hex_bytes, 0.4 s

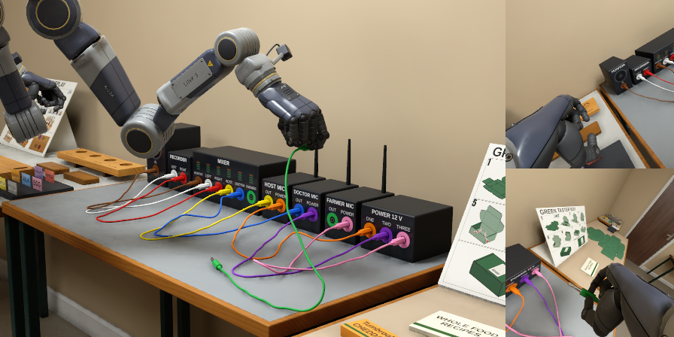R 102 259 1432, 17 97 14, 76 -4 -65, 0, tips 18 36 106, 18 57 108, 7 45 63, -10 43 56, -22 41 51. L -587 293 2235, 23 97 -6, -78 15 -61, 12, tips 17 -27 106, 17 -66 108, 6 -43 74, -10 -40 66, -22 -39 59. Base. Camera 504, 0 20 98, 100 0 0

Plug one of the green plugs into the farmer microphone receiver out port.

9BF5C0BD17AD7E58BCFFF8008008008008008008008008008008008008008008007FC801800800800800DE3800800800800800800800800800800800800800800800800800800
